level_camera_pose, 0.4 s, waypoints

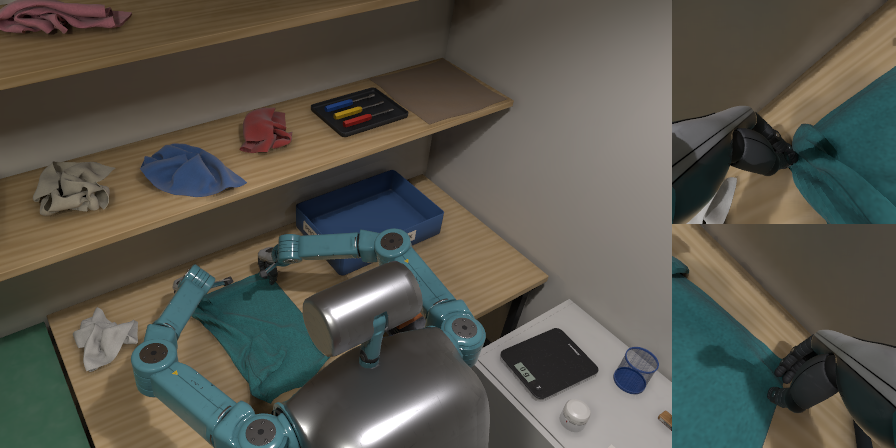R -146 1296 1262, 0 100 0, -54 -1 84, 17, tips 16 31 124, 21 63 125, 4 63 125. L -356 1288 1132, 0 100 0, 65 0 -76, 0, tips 12 -48 123, 21 -45 124, 2 -50 127. Base. Camera 1311, 3 65 76, 100 -4 0
R463824565500600500446499584017t500500500i500500500m500500500 L411822533500600500565500424000t500500500i500500500m500500500 B500500500

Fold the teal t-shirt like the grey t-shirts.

R464825565500600500446500584020t500499500i500501500 L412822534500600500565500424000t507472484i497519489m503514492
